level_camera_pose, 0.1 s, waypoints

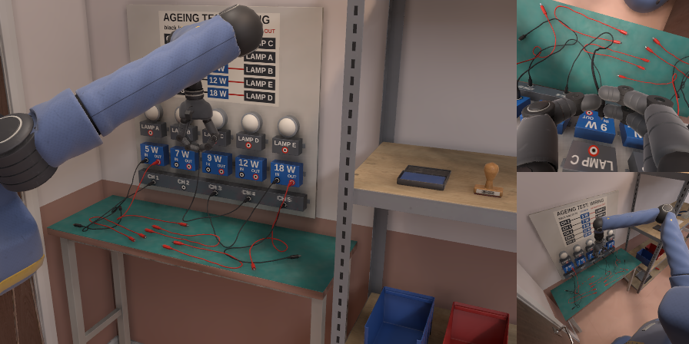R -198 513 1758, 3 100 4, -96 2 26, 0, tips 0 -14 159, 15 3 159, -15 12 161. Base. Camera 817, 0 32 95, 100 0 0
R450628689503600504404502526000t500500500i500500500m500500500 B500500500

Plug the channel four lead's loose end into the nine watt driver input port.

R446640702504600506413500549000t500512493i500492495m500488494
